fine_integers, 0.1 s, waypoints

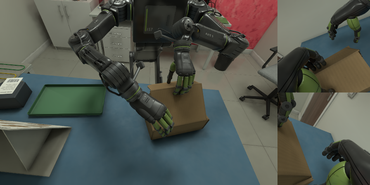R 633 -95 939, 8 22 -97, 59 77 22, 73, tips 15 3 124, 21 91 125, 4 91 125, -13 92 122, -27 92 108. L 497 -8 978, 10 -16 -98, -99 -12 -9, 57, tips 16 -11 125, 21 -83 126, 4 -83 125, -12 -83 122, -28 -86 110. Base. Camera 883 -204 1367, -68 10 -73, 10 99 4
63338,-9547,93866,9897,29502,3628,7259,1504,327,12433,2104,9095,12547,373,9077,12549,-1263,9155,12165,-2744,9243,10806,49690,-787,97753,23009,-20483,2831,5678,1574,-1090,12487,2103,-8277,12561,374,-8259,12468,-1212,-8331,12158,-2776,-8566,10951,0,0,0

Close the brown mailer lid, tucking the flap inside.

64639,-6664,92866,6081,29601,1478,7703,1504,127,12433,2104,9295,12547,373,9277,12549,-1263,9355,12165,-2744,9443,10706,49668,-718,97590,22970,-20415,2782,5301,1455,-1470,12482,2099,-8224,12561,439,-8231,12553,-1210,-8277,12160,-2773,-8483,10952,14,-75,8
